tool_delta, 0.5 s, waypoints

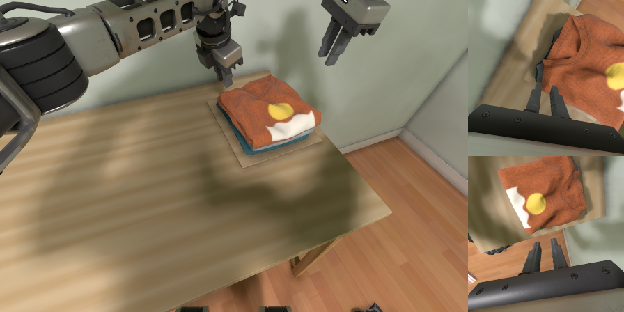R 199 249 467, -11 99 9, -32 -12 94, 20. L -24 339 517, 11 96 26, 65 13 -75, 18. Base. Head 0 52. Camera 1262, 0 79 62, 100 0 0

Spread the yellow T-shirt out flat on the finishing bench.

R500500500 L487515434496492508500 B500500500
